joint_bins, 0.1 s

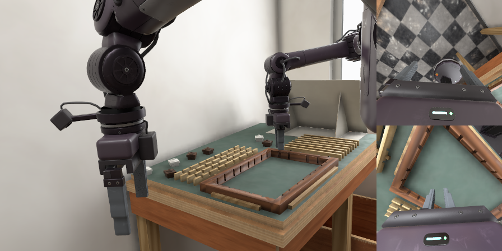R joints 29 83 -40 116 -83 -10 98, 358 -385 112, 0 0 -100, -36 93 0, 22. L joints 134 56 -141 99 -75 21 142, 477 372 235, -1 0 -100, 30 -95 0, 110. Torso joints 767. Base. Camera 202 769 462, 39 -89 -22, -92 -38 -8

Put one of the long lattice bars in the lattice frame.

160 123 98 121 126 130 120 50 128 128 128 128 128 128 128 255 128 128 128 128
